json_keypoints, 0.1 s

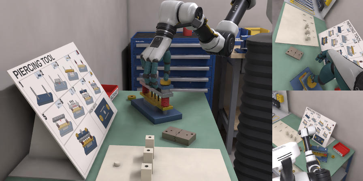R 607 -280 1015, -14 1 -99, 98 -11 -14, 51, tips 15 16 124, 24 82 126, 6 82 126, -10 40 66, -22 39 60. Base. Camera 1341 159 1263, -77 -56 -31, -58 81 -2
{"arm": {"points": [623.7, -281.4, 1133.7, 572.6, -276.0, 1019.7, 642.3, -283.7, 1010.0], "thumb": [15.2, 16.0, 124.2], "index": [23.9, 81.8, 125.6], "middle": [6.0, 81.8, 125.6], "ring": [-10.3, 40.1, 65.7], "little": [-21.8, 39.0, 59.9]}, "base": [0.0, 0.0, 0.000]}

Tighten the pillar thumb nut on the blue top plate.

{"arm": {"points": [582.2, -282.7, 1139.1, 541.0, -279.4, 1020.5, 614.7, -285.9, 1017.9], "thumb": [14.7, 12.3, 124.6], "index": [23.8, 82.2, 125.5], "middle": [6.0, 82.2, 125.6], "ring": [-10.3, 40.0, 65.6], "little": [-21.2, 38.9, 59.4]}}
